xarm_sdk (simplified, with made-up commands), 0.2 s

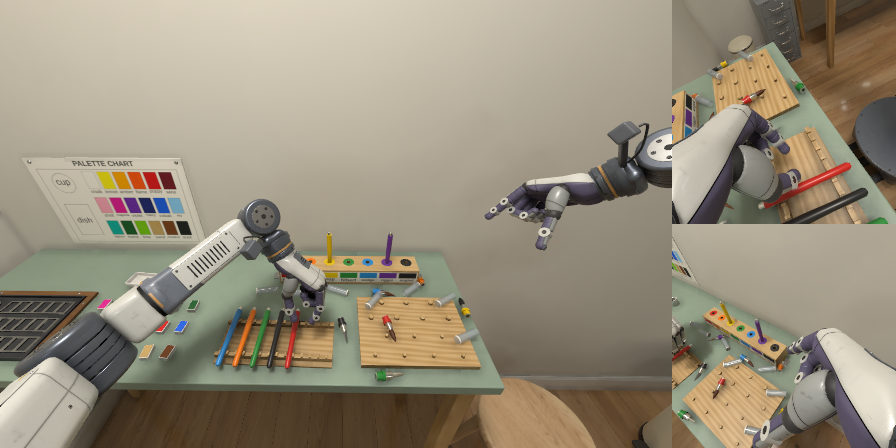R 587 -330 261, -26 56 -79, 95 31 -9, 72, tips 15 -12 123, 15 106 124, 6 44 74, -10 40 66, -21 39 60. L 522 73 78, -32 10 -94, 5 99 9, 11, tips 15 -29 124, 15 -65 125, 6 -44 74, -10 -40 66, -21 -40 59. Base. Camera 139 1 558, 84 1 -55, 1 -100 0
right.set_servo_cartesian([587.4, -330.1, 260.6, -173.7, -37.6, 104.1])
right.set_gripper_position(637)
right.move_thumb(15.1, -12.3, 123.0)
right.move_index(15.4, 105.5, 123.8)
right.move_middle(6.1, 43.8, 74.1)
right.move_ring(-9.7, 39.9, 66.3)
right.move_little(-21.4, 39.1, 59.9)
left.set_servo_cartesian([522.4, 73.1, 78.4, 174.7, -18.7, 178.7])
left.set_gripper_position(96)
left.move_thumb(15.4, -28.7, 124.2)
left.move_index(15.2, -65.3, 125.4)
left.move_middle(6.4, -43.7, 73.8)
left.move_ring(-9.8, -39.9, 65.6)
left.move_little(-21.5, -39.6, 59.5)
base.move(0.0, 0.0, 0.0)

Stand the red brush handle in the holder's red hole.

right.set_servo_cartesian([587.4, -330.2, 260.5, -173.6, -37.6, 104.1])
right.set_gripper_position(636)
right.move_thumb(14.9, -12.0, 123.1)
right.move_index(15.4, 105.7, 124.1)
right.move_middle(6.0, 43.4, 74.7)
right.move_ring(-9.8, 39.9, 66.1)
right.move_little(-21.3, 39.1, 59.9)
left.set_servo_cartesian([510.1, 89.3, 64.3, 172.1, -26.7, 181.8])
left.set_gripper_position(94)
left.move_thumb(15.5, -28.6, 124.2)
left.move_index(14.2, -64.8, 125.3)
left.move_middle(6.3, -43.9, 73.8)
left.move_ring(-9.8, -39.8, 65.6)
left.move_little(-21.3, -39.6, 59.6)
base.move(-0.2, 0.0, 0.0)
